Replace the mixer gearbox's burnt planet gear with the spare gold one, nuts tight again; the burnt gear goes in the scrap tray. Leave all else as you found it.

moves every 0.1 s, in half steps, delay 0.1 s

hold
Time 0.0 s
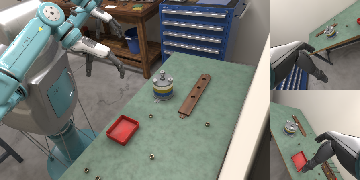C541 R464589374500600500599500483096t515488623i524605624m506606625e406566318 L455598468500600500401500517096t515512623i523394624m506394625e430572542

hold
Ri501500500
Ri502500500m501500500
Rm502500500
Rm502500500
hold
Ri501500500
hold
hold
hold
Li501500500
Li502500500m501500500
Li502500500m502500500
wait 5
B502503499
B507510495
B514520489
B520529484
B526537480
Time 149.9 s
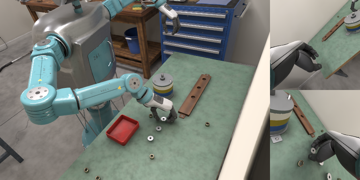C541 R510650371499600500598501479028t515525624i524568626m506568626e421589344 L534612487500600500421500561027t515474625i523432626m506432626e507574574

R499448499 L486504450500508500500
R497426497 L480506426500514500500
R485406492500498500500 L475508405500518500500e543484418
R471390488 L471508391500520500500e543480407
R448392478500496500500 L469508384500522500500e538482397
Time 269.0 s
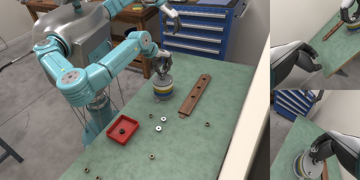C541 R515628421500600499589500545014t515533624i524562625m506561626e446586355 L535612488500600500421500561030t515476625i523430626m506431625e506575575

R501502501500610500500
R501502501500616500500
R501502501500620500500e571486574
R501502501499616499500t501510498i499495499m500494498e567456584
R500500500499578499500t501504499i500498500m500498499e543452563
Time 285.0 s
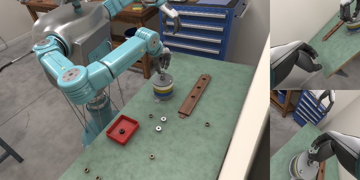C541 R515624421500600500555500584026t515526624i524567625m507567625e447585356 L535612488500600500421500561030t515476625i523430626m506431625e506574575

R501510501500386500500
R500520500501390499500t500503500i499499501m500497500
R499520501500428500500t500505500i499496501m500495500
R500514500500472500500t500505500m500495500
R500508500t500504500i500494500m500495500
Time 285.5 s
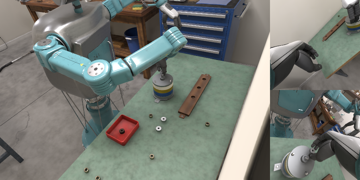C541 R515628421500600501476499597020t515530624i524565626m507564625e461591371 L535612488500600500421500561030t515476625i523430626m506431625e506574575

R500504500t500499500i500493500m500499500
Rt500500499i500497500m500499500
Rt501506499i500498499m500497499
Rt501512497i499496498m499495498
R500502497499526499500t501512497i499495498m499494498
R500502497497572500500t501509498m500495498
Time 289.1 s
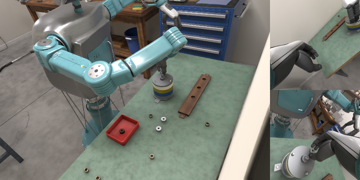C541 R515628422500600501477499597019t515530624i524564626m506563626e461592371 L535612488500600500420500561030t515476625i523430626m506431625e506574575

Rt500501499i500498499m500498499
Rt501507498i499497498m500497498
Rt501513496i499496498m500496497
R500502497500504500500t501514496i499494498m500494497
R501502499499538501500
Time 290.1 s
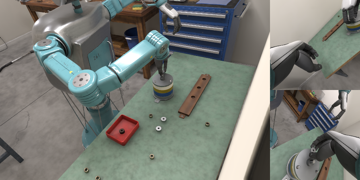C541 R515628421500600499543501590014t515532624i525561625m506562625e450592359 L535612488500600500421500561030t515476625i523430626m506431625e506574575

R500502500500600500500
R500502500500602500500
R500502500500604500500
R500500500499610499500
R500502500500616500500
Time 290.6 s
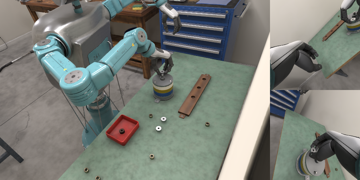C541 R515628422499600500598501519014t515532624i525561625m506562625e448587357 L535612488500600500421500561030t515476625i523430626m506431625e506574575

R501502501500620500500
R501500501499616499500t502509497m500494498e567464581
R500498500499576499500t501504499i499498499m500498499e542450558
R500496500499526499500t501500500i500501500m500501500e511456521
R499488499500462500500t500499500i500502500m500502500e477466474
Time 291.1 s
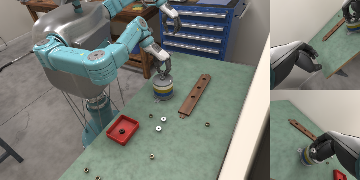C541 R515628422500600500573500431015t515531624i524561625m507562625e463581374 L535612488500600500421500561030t515476625i523430626m506431625e506574575

R499480499500412500500t500499500i500502500m500502500e448484438
R499480499501386501500t500498500i500502500m500502500e430510419
R500486500501380501500t500498500i500504500m500503500e431520428
R501494499500386500500t500497500e440520444
R501496499501394499500m500502500
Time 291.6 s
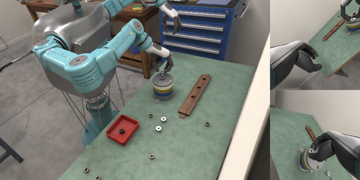C541 R515625422499600500600501495021t515529624i525565625m507565625e451579361 L535612487500600500421500561030t515476625i523430626m506431625e506575575

R500498500501398499500i499501500
R501498499501402499500
R504500498501404499500
R503500500501400499500
R500500500500394500500
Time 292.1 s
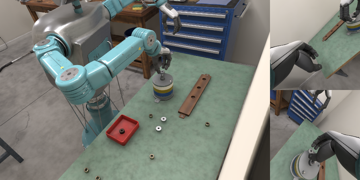C541 R515624421500600499565500576025t515527624i524567625m507567625e447585356 L535612488500600500421500561030t515476625i523430626m506431625e506574575

R501508501500386500500
R501518501500384500500t500501500i500499500m500499500
R500520503500420500500t500504500i500496500m500495500
R499516501500466500500
R499510499t500504500i500496500m500495500
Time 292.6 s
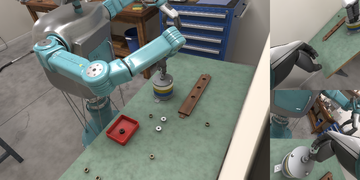C541 R516627422500600501479499598023t515528624i524566625m507566625e461591370 L535612488500600500420500561030t515476625i523430626m506431625e506574575

Rt500499500i500496500m500495500
Ri500496500m499500500
Rt500502500i500500499m500499500
Rt501508498i499498499m500497498
R500502497500518500500t501510498i499497499m500495498
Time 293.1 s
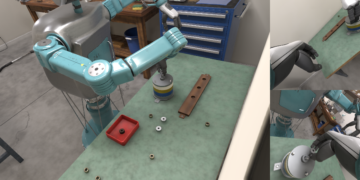C541 R515628422500600501476499597018t515529624i524562625m506562626e461591371 L535612488500600500421500561030t515476625i523430626m506431625e506574575

R501500499499562499500t501508498
R499500499499598499500t501508498i500495499e438494431
R499500499500608500500t501509498m499494498
R499500499503606500500t502510497i499494498m499493497
R500500500501602499500t502510497
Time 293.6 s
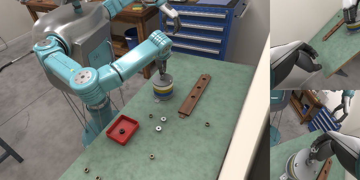C541 R515628421500600499533501594015t514532624i524562625m506562625e451590360 L535612488500600500421500561030t515476625i523430626m506431625e506575575

R500500500501598499500m500493497
R500500500500596500500
R500500500500598500500
R500500500500602500500
R500500500501610499500
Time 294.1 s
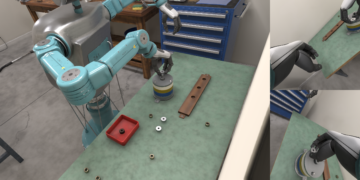C541 R515628422500600499594501533015t514532624i524561625m506562625e447584356 L535612488500600500421500561030t515476625i523430626m506431625e506575575

R500500500501616499500t503506498i499496499m500495498
R500500500500620500500
R501498501500610500500t505507499e566474583
R500498503499568499500t506509498m500497499
Rt507511498i498495499m500496499
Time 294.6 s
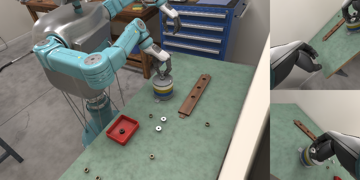C541 R515628421500600500578500438015t512531624i524561625m506560625e462581372 L535612487500600500421500561030t515476625i523430626m506431625e506574574

Rt507512497i498495498m500495498
Ri499494498
hold
Rt507511497
Rt505508498i499496499m500497499
Rt501502500i499499500m500499500e500486503
R501498501501502501500t500499500i500501500m500501500
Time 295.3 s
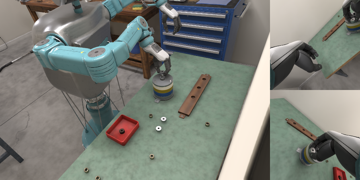C541 R515628421500600499571499430015t513532624i524562625m507560625e463580374 L535612487500600500421500561030t515476625i523430626m506431625e506574575

Rt500499500i500501500m500501500
Rt501498500i500502500m500502500
Rt501498500i500503500m500502500
Rt501496500i500504500m500506500
Rt502497500
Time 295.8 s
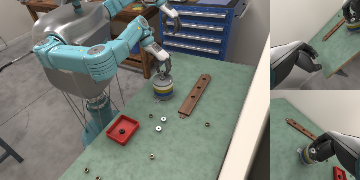C541 R515628422500600500571500429020t512529624i524564625m507563625e463578375 L535612488500600500421500561030t515476625i523430626m506431625e506574575

R500498500t502499500i500501500m500502500
R500486500t502498500i500502500m500502500e497478500
R500470500e495454503
R497458492500498500500e487456494
R495456479500494500500e479468481
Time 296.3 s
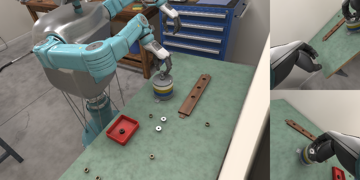C541 R515625422500600500571500429028t515525624i524568625m507569625e463574375 L535612488500600500421500561030t515476625i523430626m506431625e506575575

R491468450500486500500e460486454
R487484421500480500500e438498429
R483496399500476500500e419506417
R478504389500472500500e403526411
R478510387500470500500
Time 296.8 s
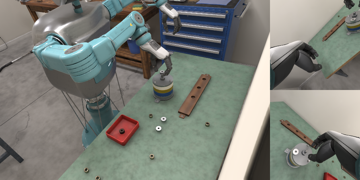C541 R512618406500600500580500439029t515525624i524569625m507569625e450570361 L535612488500600500421500561030t515476625i523430626m506431625e506574575

R479516385500472500500
R481520386500472500500
R479530391500472500500
R480546396500474500500
R482560403499476499500
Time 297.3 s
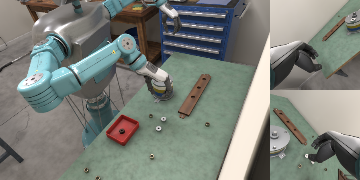C541 R507623377500600501593500462029t515525624i524569625m507569625e423579345 L535612488500600500421500561030t515476625i523430626m506431625e506575575

R486570426499480499500e450524490
R491574450499486501500
R496562475
R498546490500498500500
R500524497
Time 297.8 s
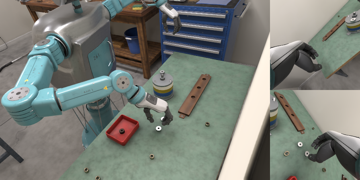C541 R504640360500600500597500477029t515525624i524569625m507569625e411586342 L535612488500600500421500561030t515476625i523430626m506431625e506574575

R500510500
hold
hold
hold
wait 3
R500516503
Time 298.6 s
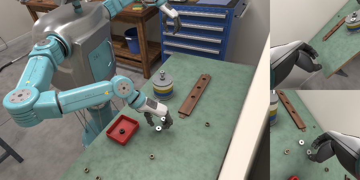C541 R504643359500600500597500477029t515525624i524569625m507569625e411588342 L535612488500600500421500561030t515476625i523430626m506431625e506574575

R500530503
R500532503
R500522500
R500514500
R500506500
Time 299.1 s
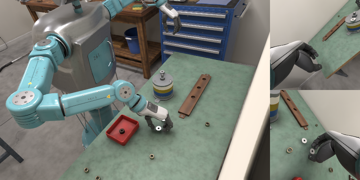C541 R504649360500600500597500477029t515525624i524569625m507569625e412590342 L535612488500600500421500561030t515476625i523430626m506431625e506574575

R500502500
hold
Rt500503500i500497500m500497500
Rt500505500i500495500m500495500
Ri500495500m500495500
Rt500504500i500495500m500495500
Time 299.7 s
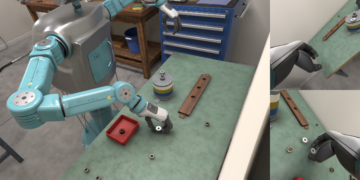C541 R504650360500600500597500477024t515527624i524566625m507566625e412590342 L535612488500600500421500561030t515476625i523430626m506431625e506574575

Rt500504500i500495500m500495500
Ri500495500m500495500
Rt500500499i499499500m500499500
Rt501506498i499498499m500498498
Rt501511497i499496498m499496497
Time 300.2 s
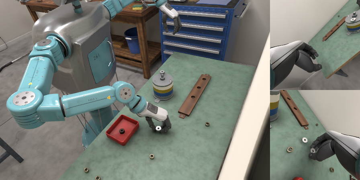C541 R504650360500600500597500477017t515529625i524560626m507561626e412590342 L535612488500600500421500561030t515476625i523430626m506431625e506574575

Rt501514496i499494498m499494497
hold
Rt501512497
Rm500494498
Ri499494498
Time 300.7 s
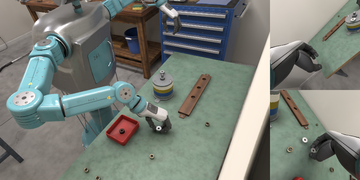C541 R504650360500600500597500477015t515531624i524561625m506561625e412590342 L535612488500600500421500561030t515476625i523430626m506431625e506574575

hold
hold
R500480500
R500456503
R501428511
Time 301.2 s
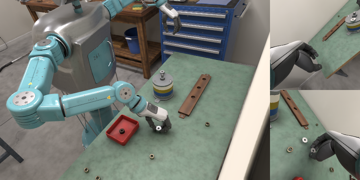C541 R504648360500600500597500477015t515531624i524560625m506561625e411590342 L535612487500600500421500561030t515476625i523430626m506431625e506574575

R500410524500502500500e507466501
R503402548500506500500e519458503
R506408575500508500500
R506426599500512500500
R505446612500514500500
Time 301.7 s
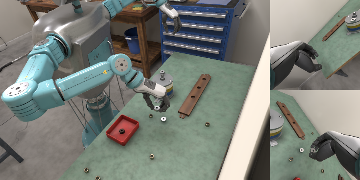C541 R504626369501600500596499473015t515531624i524560625m506561625e415581342 L535612488500600500421500561030t515476625i523430626m506431625e506574575

R506466620500514500500
R506482623500514500500e595468541
R507500613501514501500
R506514593501512501500
R502526558
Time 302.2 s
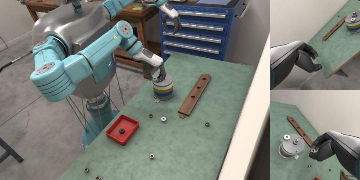C541 R506618400500600500592499461015t515531624i524560625m506561625e437574351 L535612488500600500420500561030t515476625i523430626m506431625e506575575

R500530527500502500500
R501522508
hold
Rt500512497
hold
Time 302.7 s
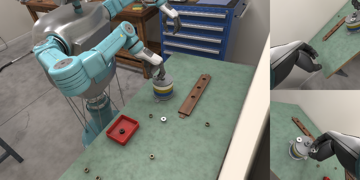C541 R506624408500600500591500458015t515531624i524560625m506561625e445575356 L535612487500600500421500561030t515476625i523430626m506431625e506575575

hold
hold
hold
hold
R497508500
R497516500
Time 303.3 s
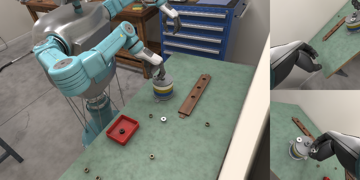C541 R506624408500600500591500459015t515531624i524560625m506561625e445575356 L535612488500600500421500561030t515476625i523430626m506431625e506575575

R499520501
R500516500
R500508500
hold
hold
R500502500501548501500e536490529
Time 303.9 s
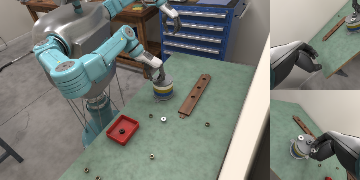C541 R506627408500600500591500459015t515531624i524560625m506561625e445577355 L535612488500600500421500561030t515476625i523430626m506431625e506575575

R500502500501596501500e570472565
R501502501499616501500e576440586
R500502500499618501500e564414600
R500502500497620500500e549408605 Le501500501
R500502500497620500500e540438597
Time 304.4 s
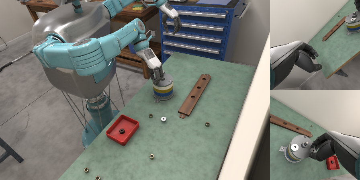C541 R506627408500600501538501407015t514532624i524560625m506562625e458566371 L535612488500600500421500561030t515476625i523430626m506431625e506574575

R499500499500620500500e532468579
R499500499500612500500t502509498i499496499m500495499e526490561
R500498500500570500500t501503499i500499499m500498499
R499498501500518500500t500500499i500501500m500501500
R499498501500456500500t500499500i500501500m500501500
